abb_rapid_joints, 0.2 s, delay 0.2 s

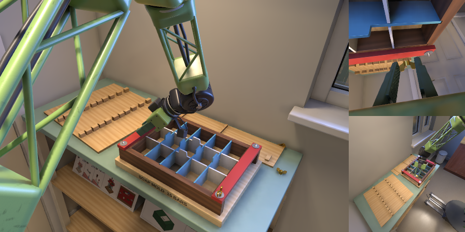R joints 0 44 104 56 54 40, 833 169 121, -8 68 -73, -99 -12 0, 31. Torso joints 681. Base. Camera 257 -230 632, 75 37 -55, 46 -89 3
MoveAbsJ [-0.4,44.0,104.4,56.5,54.4,39.9], vmax, fine, tool0;
g_MoveTo 30.6;
Set_torso [680.5];
Set_base [0.0,0.0,0.0];

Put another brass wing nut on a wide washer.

MoveAbsJ [0.2,45.4,112.2,71.2,65.0,24.3], vmax, fine, tool0;
g_MoveTo 20.9;
